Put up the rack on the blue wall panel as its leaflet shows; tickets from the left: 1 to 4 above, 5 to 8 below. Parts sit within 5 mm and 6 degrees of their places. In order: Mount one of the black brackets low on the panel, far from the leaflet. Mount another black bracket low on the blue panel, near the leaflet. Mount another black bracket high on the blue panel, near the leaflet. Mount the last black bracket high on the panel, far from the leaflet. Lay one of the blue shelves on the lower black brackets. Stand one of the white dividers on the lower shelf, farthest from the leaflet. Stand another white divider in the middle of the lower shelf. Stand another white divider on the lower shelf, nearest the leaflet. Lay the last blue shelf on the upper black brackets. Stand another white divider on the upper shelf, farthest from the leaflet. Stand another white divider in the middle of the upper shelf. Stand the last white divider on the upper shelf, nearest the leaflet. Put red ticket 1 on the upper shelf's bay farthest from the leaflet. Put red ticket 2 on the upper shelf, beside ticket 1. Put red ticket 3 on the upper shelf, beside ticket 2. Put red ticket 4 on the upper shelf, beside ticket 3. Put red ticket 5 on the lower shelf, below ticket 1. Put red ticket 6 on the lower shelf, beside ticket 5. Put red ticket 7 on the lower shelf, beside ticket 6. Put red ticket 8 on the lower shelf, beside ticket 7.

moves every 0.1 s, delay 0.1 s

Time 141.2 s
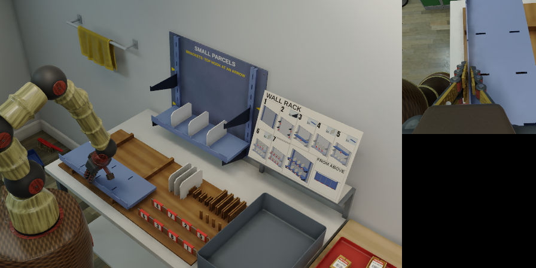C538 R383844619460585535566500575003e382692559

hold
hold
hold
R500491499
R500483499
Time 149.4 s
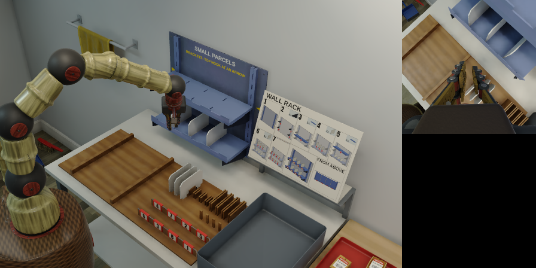C538 R473786635495591542600501508014e398675554

R511523476496518500500
R510524475496519501500
R511523475495519501500
R512523475495519500500
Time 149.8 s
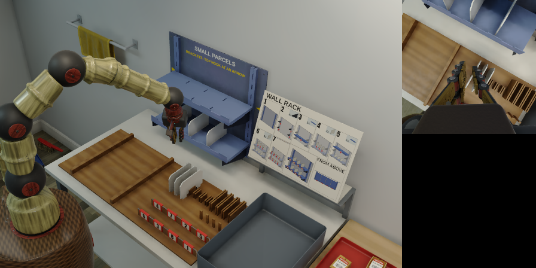C538 R478796625505593537598502481014e399676553

R511523476496519500500
R511523476496519501500
R511523475496519501500
R511524475495519501500
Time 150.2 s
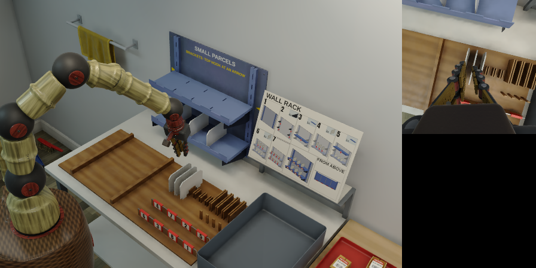C538 R484806615512595529589502455014e401678553

R509528478496517500500
R508531482496514500500
R504530488498509500500
R502523494499504500500
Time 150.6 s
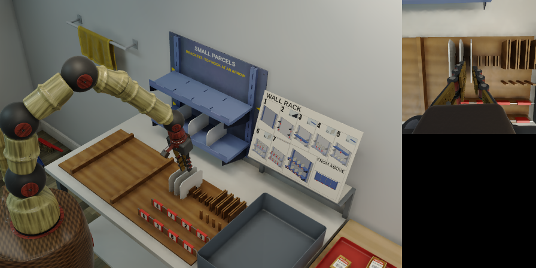C538 R488819607517596520576500435014e407682555

R500511497
R499502498
R499498498500500499500
hold
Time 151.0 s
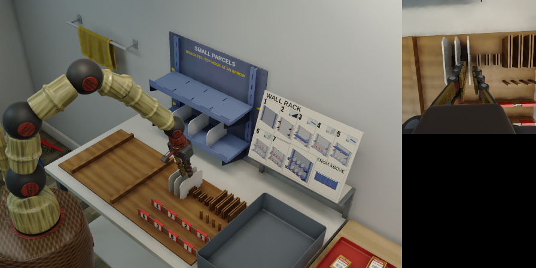C538 R488824606517597519575500434014e410684556

hold
R500506499
R499514499
R499519498
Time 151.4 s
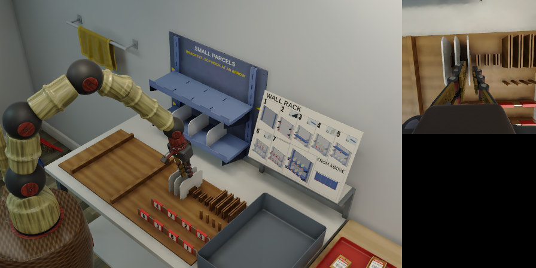C538 R488826606518597519575499434014e410685557

R499517498
R499511498
R499506498
R499502499
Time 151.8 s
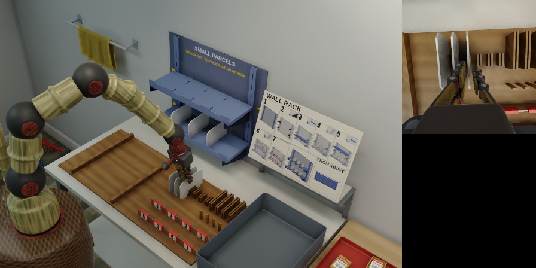C538 R488833606518597519575499434014e413689558

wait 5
R499498498
hold
hold
hold
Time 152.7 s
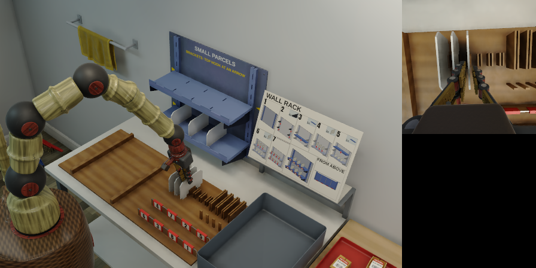C538 R488833606518596519575499434014e413689558

R499499498500500500486
hold
hold
R500498499
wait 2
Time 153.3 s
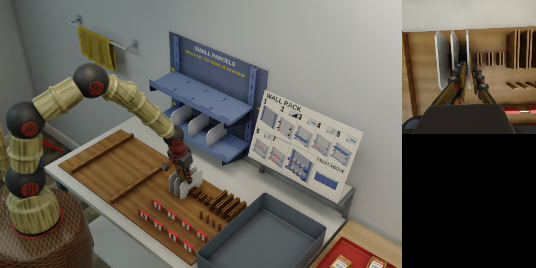C538 R488834606518597519575499434009e414689558

hold
hold
hold
hold
R499486499
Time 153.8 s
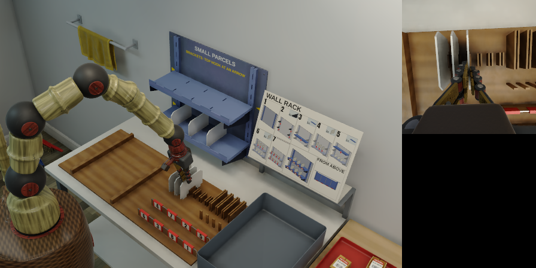C538 R488834606518597519575499434003e414689559

R499473499
R500459499
R500453499
R500448499
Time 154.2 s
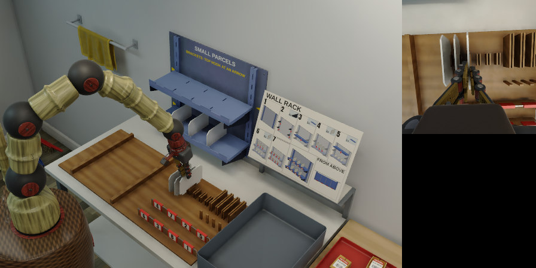C538 R488825606518596519575499434003e409684556

R498449501
R493451510
R487455520
R480460529
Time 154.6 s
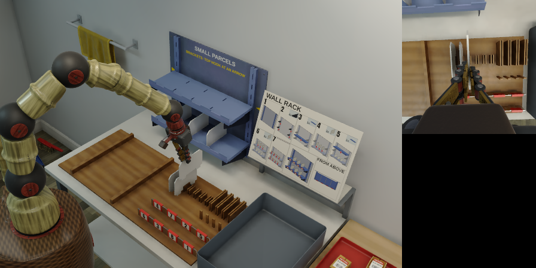C538 R487804608518596519575499434003e400675552

R476464534
R475466535
R475466535
R476465535
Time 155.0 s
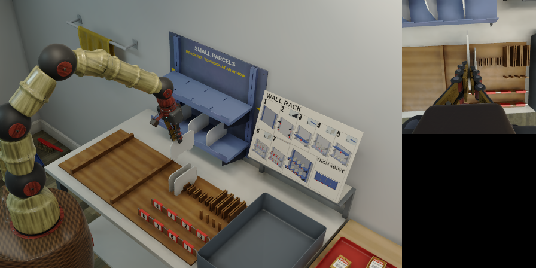C538 R477789621518597519575499434003e392670553

R475466536
R475466536
R475466535501500500500
R475465535
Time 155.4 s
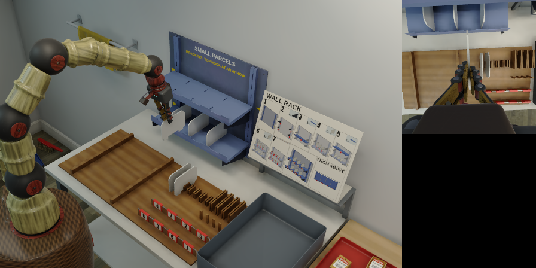C538 R467775637518597519575499434003e386667556

R475466535
R475466535
R476467536
R477467537
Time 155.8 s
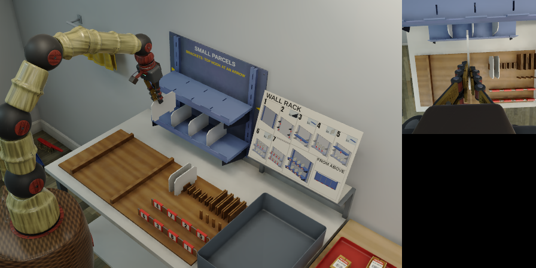C538 R457761652519596519575499434003e382666559

R481468538
R495474540502500500500
R511482543
R526491543
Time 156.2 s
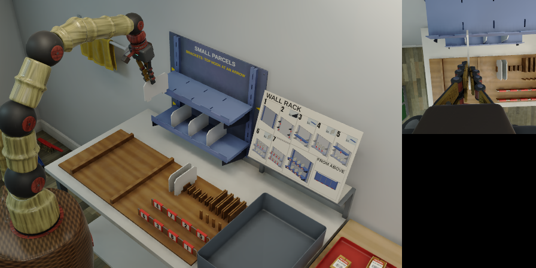C538 R450749669519596519575499433003e382667567

R534497541
R537499539
R535498538
R531500534
